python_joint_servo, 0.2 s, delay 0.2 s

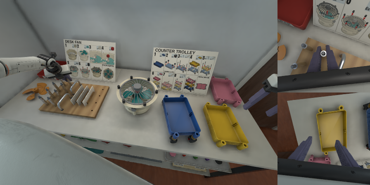R joints 94 41 -97 59 -85 88 -162, 588 -356 199, 0 0 -100, 0 100 0, 75. L joints 80 73 -111 55 -93 37 -144, 490 744 79, 35 36 -87, 71 -71 0, 15. Torso joints 371. Base. Head 23 48. Camera 143 31 598, 62 26 -74, 39 -92 0
right.servo_j([1.633, 0.714, -1.691, 1.026, -1.484, 1.531, -2.833])
right.gripper.move(0.075)
left.servo_j([1.400, 1.279, -1.938, 0.955, -1.619, 0.652, -2.520])
left.gripper.move(0.015)
torso.move(0.371)
base.move(0.000, 0.000, 0.000)
head.move(0.401, 0.837)

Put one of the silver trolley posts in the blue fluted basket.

right.servo_j([1.633, 0.713, -1.691, 1.024, -1.484, 1.531, -2.835])
left.servo_j([1.589, 1.385, -1.857, 1.147, -1.735, 0.895, -2.573])
left.gripper.move(0.000)
